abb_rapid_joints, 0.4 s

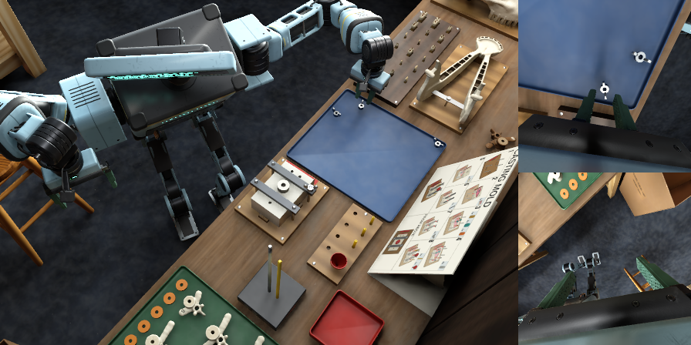R joints 30 131 36 109 138 -98 38, 380 -323 278, 0 0 -100, 0 -100 0, 110. L joints 131 110 -81 120 96 -104 -54, 296 547 58, -1 0 -100, -91 -42 1, 32. Torso joints 279. Base. Camera 1021 -187 1201, -47 22 -85, 45 89 -1
T_ROB_R: MoveAbsJ [29.8,131.0,35.7,109.0,138.0,-97.6,37.8], vmax, fine, tool0;
T_ROB_R: g_MoveTo 110.0;
T_ROB_L: MoveAbsJ [130.6,109.9,-80.8,120.4,96.0,-103.8,-54.3], vmax, fine, tool0;
T_ROB_L: g_MoveTo 31.7;
Set_torso [279.3];
Set_base [0.0,0.0,0.0];

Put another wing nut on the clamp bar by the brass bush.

T_ROB_R: MoveAbsJ [29.9,131.1,35.8,108.9,138.1,-97.7,37.8], vmax, fine, tool0;
T_ROB_L: MoveAbsJ [129.4,110.5,-82.7,120.9,94.8,-101.0,-56.5], vmax, fine, tool0;
Set_base [-0.1,0.1,0.0];
